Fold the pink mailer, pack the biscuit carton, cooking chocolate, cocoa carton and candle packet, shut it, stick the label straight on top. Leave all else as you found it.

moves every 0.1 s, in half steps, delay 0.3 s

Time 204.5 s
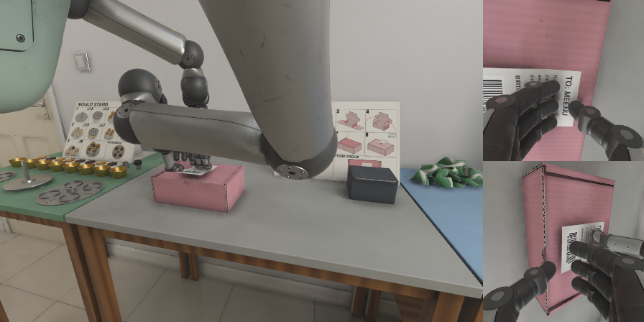C518 R457548404512581558516441579016t500482645i523516647m500516646r477515646e517518331 L468558434503599510530489595010t500515645i523487647m500487647r477487647e404449404

R501502501
hold
hold
R506494497
R536474485t500496500i500504500m500503500r500504500
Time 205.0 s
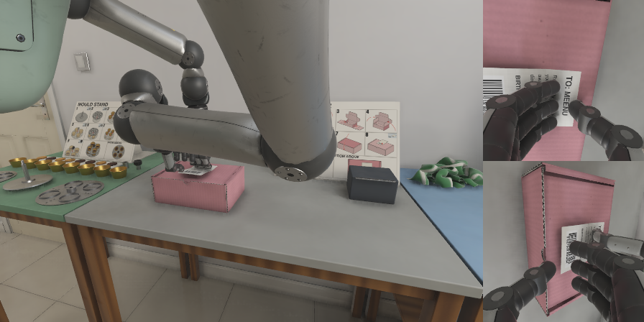C518 R457548405512581558516441579016t500482645i523516647m500516646r477515646e517518331 L468558434503599510530489595010t500515645i523487647m500487647r477487647e404449404

R573454472t500493500i500507500m500507500r500507500 L498512496
R597460478t500490500i500510500m500510500r500510500 L500500494
R607474491t500489500i500511500m500512500r500512500e541528426 L498488490
R610484496t500488500i500512500m500512500r500512500 L492486479i500496502r500499501
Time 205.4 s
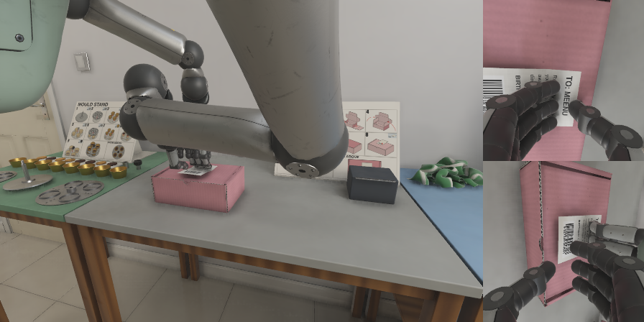C518 R465543402512581558516441579020t500480645i523518647m500518646r477518646e526515329 L468558434503599510530489595010t500515645i523487647m500487647r477487647e404449404

R612484498m500508500e493550417 L489490471i500500499m500501499r500502499
R610488499 L491506478i500503498m500503498
R612496501e447554437 L494520489m500504498
R613500502e428554451 L498520496
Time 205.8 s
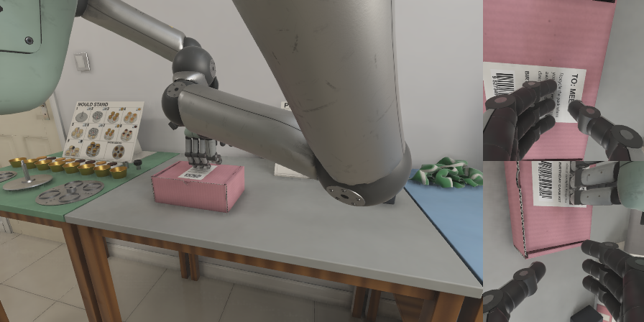C518 R489538401511581558516441579046t500468645i523531647m500531647r477531647e531523312 L467556430503599510531489595013t500515645i523484648m500483648r477485648e402447404

R605502499e430540473 L499508499m500501500
R564504499e459520494 L497496497m500500501
R521504501e486506503 L497486494i500499501
R500500500e499500504 L494484483
